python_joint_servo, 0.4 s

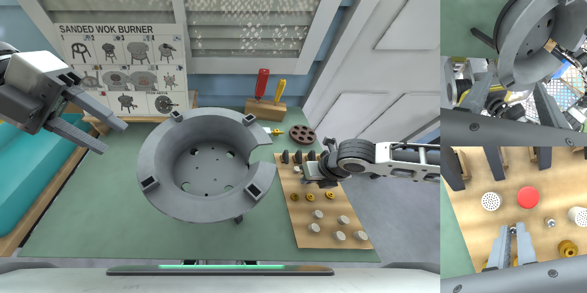R joints 82 74 -117 125 57 -59 62, 335 -299 22, 17 0 -99, -1 -100 0, 10. L joints 50 76 -28 126 130 -88 62, 288 198 303, -16 -64 -75, 22 -76 61, 58. Torso joints 418. Base. Head 0 52. Camera 115 0 496, 62 0 -79, 0 -100 0
right.servo_j([1.439, 1.295, -2.049, 2.187, 0.991, -1.022, 1.090])
right.gripper.move(0.010)
left.servo_j([0.864, 1.322, -0.494, 2.199, 2.261, -1.540, 1.090])
left.gripper.move(0.058)
torso.move(0.418)
base.move(0.000, 0.000, 0.000)
head.move(0.000, 0.908)

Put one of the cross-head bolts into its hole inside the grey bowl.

right.servo_j([1.535, 1.361, -1.969, 2.283, 1.117, -1.157, 1.037])
right.gripper.move(0.008)
head.move(0.002, 0.906)
